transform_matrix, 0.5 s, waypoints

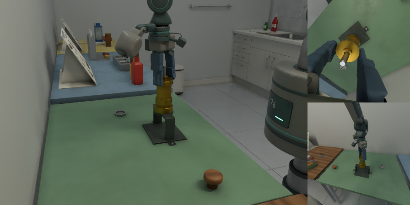R 564 -24 196, -1 0 -100, 65 76 0, 57. Base. Camera 639 797 443, -7 -93 -36, -100 7 0
matrix: -0.757 0.654 -0.007 0.564 0.654 0.757 0.002 -0.024 0.007 -0.003 -1.000 0.196; gripper: 0.057
base: 0.000 0.000 0.000

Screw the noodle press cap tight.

matrix: -0.086 0.996 0.002 0.573 0.996 0.086 -0.001 -0.044 -0.002 0.002 -1.000 0.196; gripper: 0.047
